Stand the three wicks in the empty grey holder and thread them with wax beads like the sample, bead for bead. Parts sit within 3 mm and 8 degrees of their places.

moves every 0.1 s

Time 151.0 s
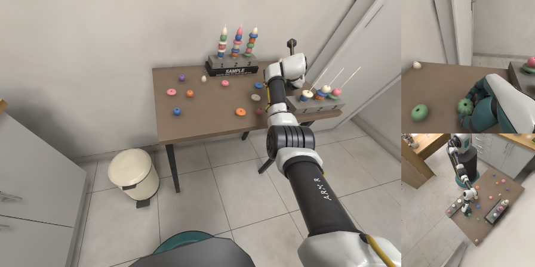C552 R610595410495580560600500509018t515523624i515569625m506544570r490540562l479539557e562576304 E486537

R506460495500498500500t501513498m500500497r500500497
R510451493499497500500m500500497r500500497l500500498
R516446489498495500500m500500497r500500497l500500498
R519445486498494500500
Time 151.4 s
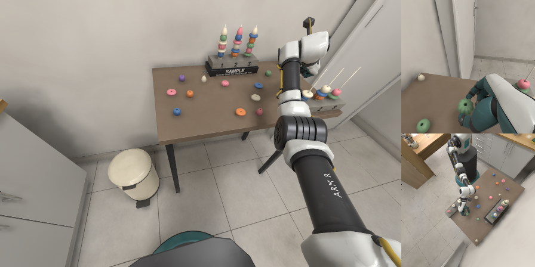C552 R614577408492581558599500514018t515523625i515569625m506544566r491540559l479539554e565569305 E486537

R524448481499494500500m500500497r500501498l500501498
R527451476500494500500
R530457470501494500500
R532462466501495500500m500501498r499501499l500501499
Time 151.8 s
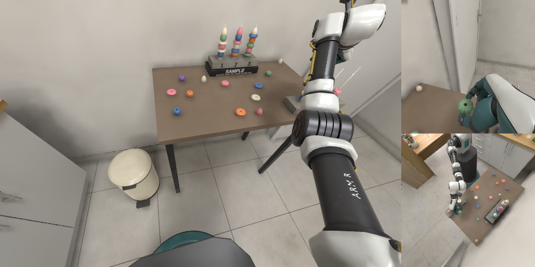C552 R625559398487581558597500522018t515523625i515569625m506544564r491540557l479540552e574562304 E486537

R533468462501495500500
R534472459502496501500
R535476457502497501500r500502499l500501499
R535480457502498501500
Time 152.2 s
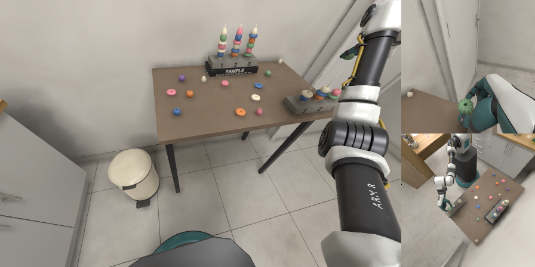C552 R639549383483579559596500527018t515523625i515569625m506545563r490542556l478541551e588563296 E486537

R533487460501498500500
R530495465500499500500
R524501474
R517504482499500500500
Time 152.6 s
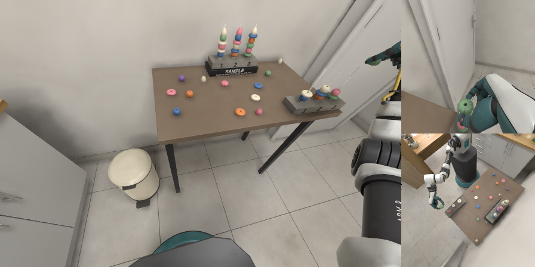C552 R650548371483579559596500528018t515523625i515569625m506545563r490543556l478542551e602564284 E486537

R510504490
R504501495
R501499498
hold
hold
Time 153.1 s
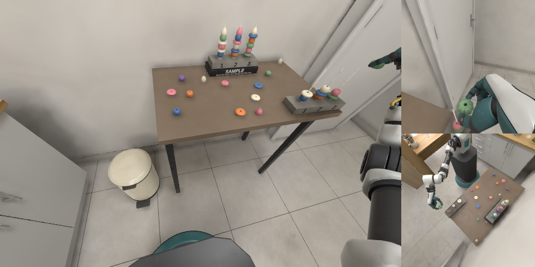C552 R652549369483580558596500528018t515523625i515569625m506545563r490543556l478542551e605564280 E486537

hold
R495499505
R491499512
R488501517
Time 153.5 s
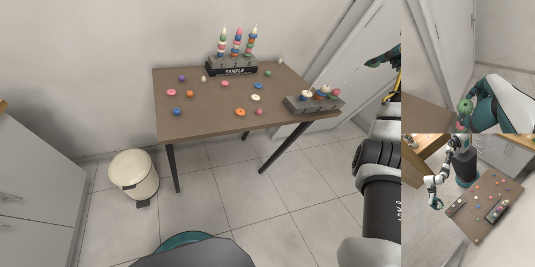C552 R651549372483580558596501528018t515523625i515569625m506545563r490543556l478542551e602564284 E486537

R490502516500500499500
R494505509
R497508503
R499510499
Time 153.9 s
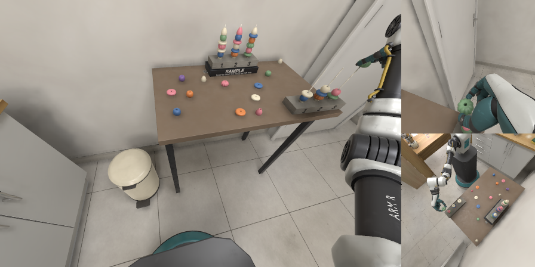C552 R649553377483580558596500528018t515523625i515569625m506545563r490543556l478542551e599564287 E486537

R499513498
R499521498
R499530498
R500538498
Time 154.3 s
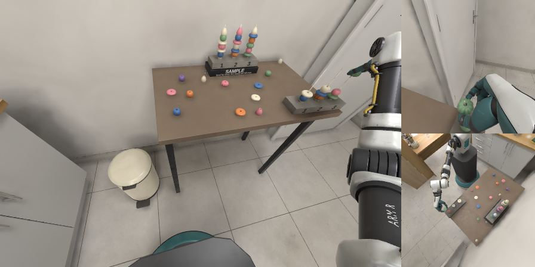C552 R649563377483580558596500528018t515523625i515569625m506545563r490543556l478542551e603570282 E486537

R499539498
R499533499
R499524498
R499514498
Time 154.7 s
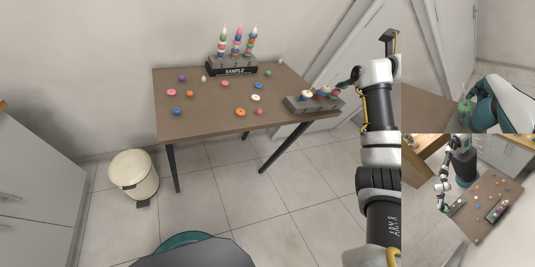C552 R649575377483580558596500528018t515523625i515569625m506545563r490543556l478542551e607575273 E486537

R499506498
hold
hold
R499498498t501510498i502491499
Rt500503500i500497500
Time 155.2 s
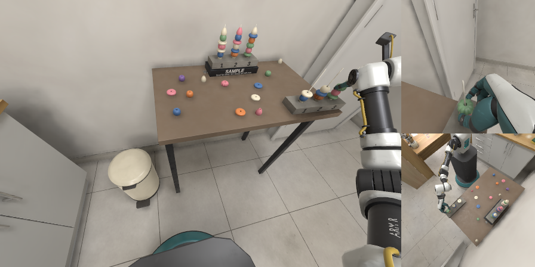C552 R649577377483580558596500528019t515523625i515570625m506545563r490543556l478542551e608575272 E486537

Rt500499500i500501500
Rt500497500i500503499
Rt500495500i500505500
Rt500495500i500506500m500499505r500500503l500498504
